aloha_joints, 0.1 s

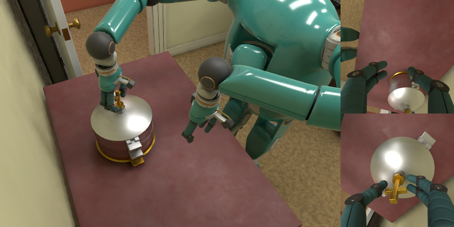R joints 103 34 -88 54 106 -93 7, 564 -125 1007, -10 -7 -99, 83 54 -13, 41, tips 0 -30 145, 12 28 147, -12 28 146. L joints 100 63 -79 105 -74 81 75, 441 141 1040, 2 -11 -99, 98 21 0, 43, tips 0 31 146, 12 -29 147, -12 -29 147. Torso joints 487. Base. Camera 772 508 1680, -36 -55 -75, -84 55 0
[1.751, 1.091, -1.383, 1.836, -1.295, 1.409, 1.312, 0.34, 0.000, 0.031, 0.146, 0.012, -0.029, 0.147, -0.012, -0.029, 0.147, 1.796, 0.592, -1.533, 0.942, 1.853, -1.625, 0.118, 0.32, 0.000, -0.030, 0.145, 0.012, 0.028, 0.147, -0.012, 0.028, 0.146, 0.487, 0.000, 0.000, 0.000]

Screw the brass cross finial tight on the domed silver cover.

[1.755, 1.094, -1.381, 1.840, -1.295, 1.411, 1.315, 0.34, 0.000, 0.031, 0.146, 0.012, -0.029, 0.147, -0.012, -0.029, 0.147, 1.830, 0.521, -1.554, 0.881, 1.794, -1.700, -0.360, 0.43, 0.000, -0.036, 0.145, 0.012, 0.035, 0.146, -0.012, 0.035, 0.146, 0.486, 0.000, 0.000, 0.000]
